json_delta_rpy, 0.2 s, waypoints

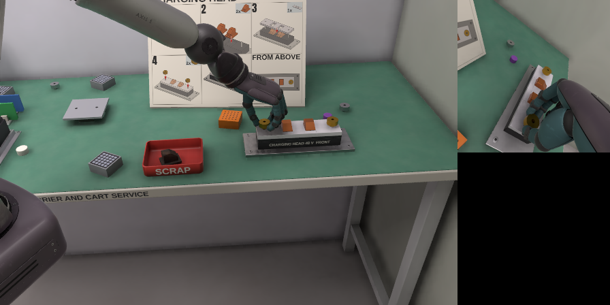R 624 -196 68, 9 -1 -100, 54 -84 5, 17, tips 15 30 124, 21 60 126, 4 62 126, -13 55 122, -28 57 109. Base. Camera -109 -539 572, 69 42 -59, 49 -87 -4

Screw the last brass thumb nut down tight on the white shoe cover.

{"arm": {"position": {"x": 1.1, "y": 0.5, "z": -1.2}, "rotation": {"roll": 0.0, "pitch": 0.1, "yaw": 0.0}, "grip": 0.23, "thumb": {"thumb_x": 0.0, "thumb_y": -3.6, "thumb_z": 0.2}, "index": {"index_x": 0.1, "index_y": 3.2, "index_z": 0.1}, "middle": {"middle_x": -0.1, "middle_y": 3.6, "middle_z": 0.1}, "ring": {"ring_x": 0.0, "ring_y": 3.5, "ring_z": 0.0}, "little": {"little_x": 0.0, "little_y": 3.5, "little_z": 0.0}}, "base": {"forward": 0.0, "left": -0.1, "turn_left": 0.0}}
